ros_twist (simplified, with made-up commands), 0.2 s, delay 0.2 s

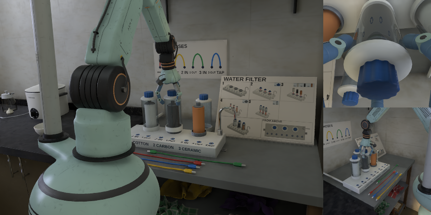R 486 226 197, 14 4 -99, 26 96 7, 72, tips 0 -43 146, 38 23 146, -39 23 146. Base. Camera -372 -605 495, 66 70 -27, 71 -70 -6

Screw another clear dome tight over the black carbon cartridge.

twist: {linear: {x: 0.001, y: 0.003, z: -0.001}, angular: {x: 0.00, y: 0.01, z: -1.20}}
gripper: {position: 0.058}
thumb: {thumb_x: 0.000, thumb_y: 0.000, thumb_z: 0.000}
index: {index_x: 0.000, index_y: 0.000, index_z: 0.000}
middle: {middle_x: 0.000, middle_y: 0.000, middle_z: 0.000}
cmd_vel: {linear: {x: 0.000, y: 0.000}, angular: {z: 0.00}}
